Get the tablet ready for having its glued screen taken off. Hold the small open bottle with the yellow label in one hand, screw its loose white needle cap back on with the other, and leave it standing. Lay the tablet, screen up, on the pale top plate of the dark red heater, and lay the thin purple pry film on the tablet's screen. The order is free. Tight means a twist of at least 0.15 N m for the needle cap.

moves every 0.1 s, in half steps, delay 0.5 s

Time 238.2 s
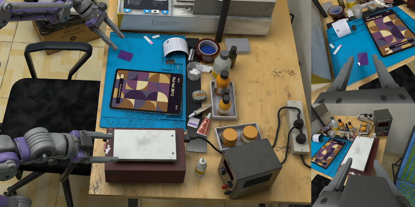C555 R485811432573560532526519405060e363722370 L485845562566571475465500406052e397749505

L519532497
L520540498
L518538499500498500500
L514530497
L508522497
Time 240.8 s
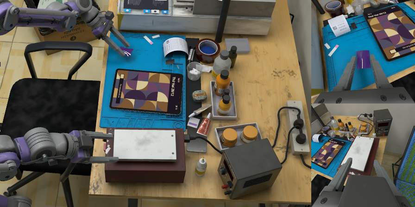C555 R485811432573560532526519405060e363722370 L490849559567571477467500405037e400751504

L518500406500486500500
L514508419500488500500
L510516439500492500500
L506526464
L504534480
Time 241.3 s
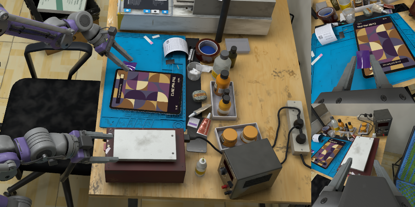C555 R485811432573560532526519405060e363722370 L495848535569571486480500402037e399741489

L502530490
L500520496
L500510500
hold
hold
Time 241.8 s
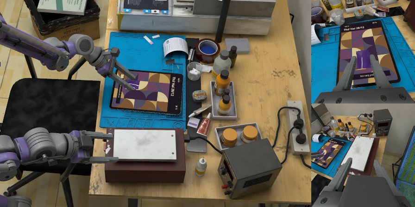C555 R485811432573560532526519405060e363722370 L498853520570571490486500401037e401740483

hold
R506510522499502502500 L500500500500500500510
R512520544498502506500 L500496500
R521530574499504508500 L501482503
R526536593499504508500 L506468507496500498522
R530534605497506507500 L521466524489500495500
